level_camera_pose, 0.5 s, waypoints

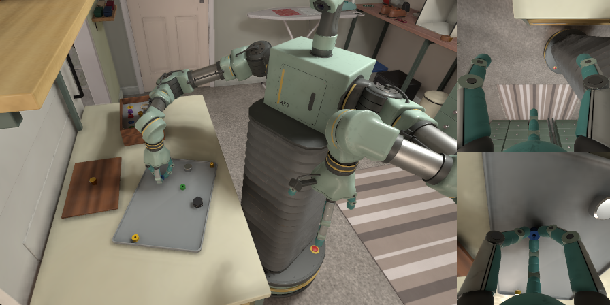R -234 744 698, 0 100 0, 91 0 -42, 15, tips 0 -15 146, 14 8 146, -12 7 146. L 234 524 390, 0 100 0, -69 0 72, 142, tips 0 82 147, 71 -41 147, -71 -41 147. Base. Camera 764, 2 66 75, 100 -3 0
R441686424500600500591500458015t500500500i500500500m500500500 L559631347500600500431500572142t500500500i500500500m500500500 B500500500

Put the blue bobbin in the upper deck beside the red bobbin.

R439670428500600500590500457000t500509495i486492493m514492492
